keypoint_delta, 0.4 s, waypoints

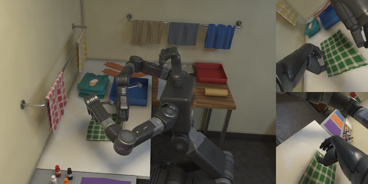R -28 1104 1399, 0 100 0, 8 0 -100, 33, tips 15 23 124, 21 71 126, 4 71 125, -13 71 122, -28 73 109. L -197 1105 1383, 0 100 0, 8 0 -100, 33, tips 15 -23 124, 21 -70 125, 4 -71 125, -12 -71 122, -28 -73 109. Base. Camera 1246, 2 55 83, 100 -4 0

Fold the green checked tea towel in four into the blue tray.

R501500500500499504500499495t500500500i500499500m500499500r500499500l500500500 L501499499500501501499501501t500500500m500500500l500500500 B545494426
